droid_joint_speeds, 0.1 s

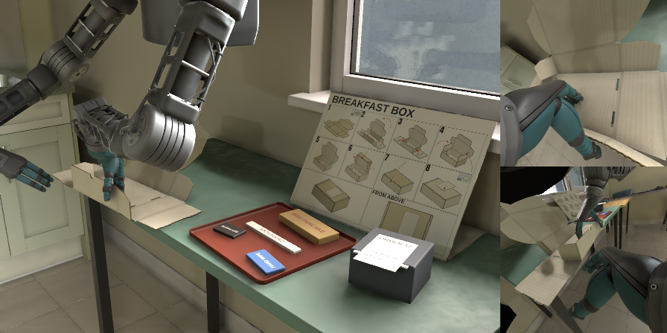R joints 29 35 -48 56 82 -111 -86, 324 -335 826, -65 -27 -71, -39 92 0, 80, tips 15 -1 124, 21 92 126, 4 95 125, -12 95 121. L joints 29 13 -89 102 43 -70 -37, 184 -97 831, 14 19 -97, 52 82 24, 96, tips 16 9 122, 21 -104 125, 4 -106 125, -13 -107 122. Torso joints 483. Base. Camera 507 1123 1330, -48 -81 -33, -86 51 0

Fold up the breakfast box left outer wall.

[-0.01, -0.05, -0.07, -0.13, -0.02, 0.10, -0.09, 0.37, 0.000, 0.037, 0.001, 0.000, -0.041, 0.004, 0.000, -0.042, 0.000, 0.000, -0.042, -0.001, 0.00, -0.01, 0.00, -0.03, 0.00, 0.02, -0.01, 0.00, 0.000, 0.000, 0.000, 0.000, 0.000, 0.000, 0.000, 0.000, 0.000, 0.000, 0.000, 0.000, 0.000, 0.000, 0.000, 0.00]
